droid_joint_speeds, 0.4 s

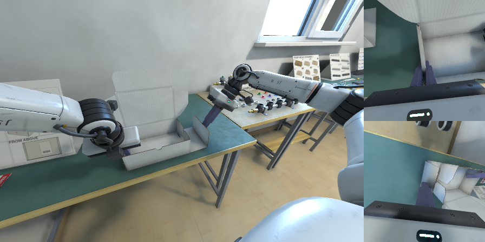R joints 114 77 -108 91 -60 78 -159, 476 -370 59, 19 47 -86, 11 86 50, 0. L joints 134 -2 -131 97 -73 43 76, 514 -32 31, 45 -9 -89, -20 -98 0, 9. Torso joints 195. Base. Head -32 33. Camera 144 -47 384, 71 -44 -55, -53 -85 0

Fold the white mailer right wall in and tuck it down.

[0.24, -0.02, -0.09, 0.30, -0.08, -0.19, 0.28, 0.53, 0.00, 0.00, 0.00, 0.00, 0.00, 0.00, 0.00, 1.00, 0.000, 0.000, 0.000, 0.000, 0.00, 0.00]
